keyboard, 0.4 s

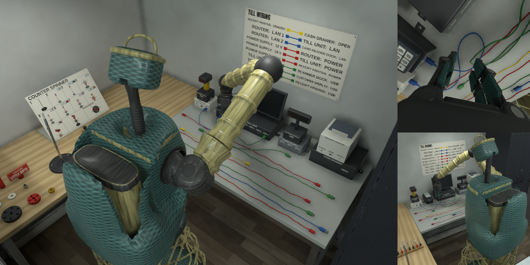R 128 1199 1544, 1 100 0, -20 0 -98, 38. Base. Camera 1314, -2 65 76, 100 3 0

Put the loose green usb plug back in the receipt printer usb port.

> d22 f2 s30 e16 z3
